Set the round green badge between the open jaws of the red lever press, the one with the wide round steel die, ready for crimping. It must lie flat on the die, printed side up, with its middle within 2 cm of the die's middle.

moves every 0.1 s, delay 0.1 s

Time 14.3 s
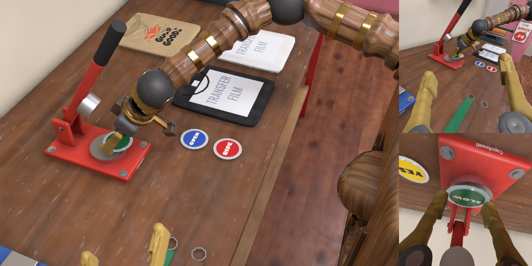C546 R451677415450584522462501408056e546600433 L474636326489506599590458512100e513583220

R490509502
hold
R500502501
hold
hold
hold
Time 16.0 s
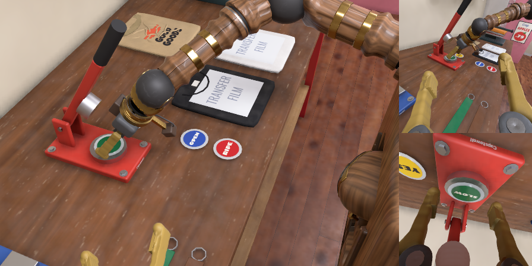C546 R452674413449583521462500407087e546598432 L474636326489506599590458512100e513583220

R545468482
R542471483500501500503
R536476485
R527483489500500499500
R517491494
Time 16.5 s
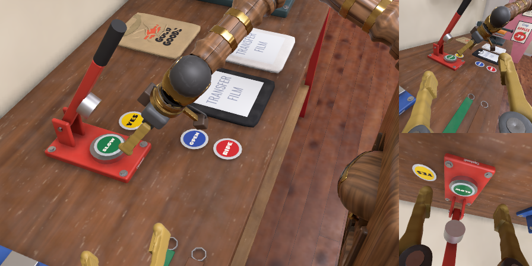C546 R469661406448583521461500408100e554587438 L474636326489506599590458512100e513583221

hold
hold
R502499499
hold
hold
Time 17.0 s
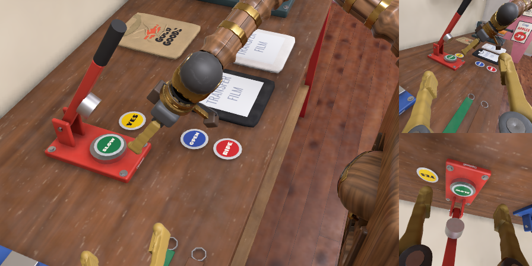C546 R472659405449583521462500408100e556585439 L474636326489506599590458512100e513583220

hold
hold
hold
hold
hold
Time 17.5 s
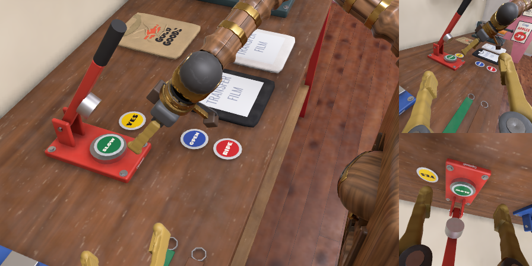C546 R472659404449583521462500408100e556585439 L474636326489506599590458512100e513583220

done
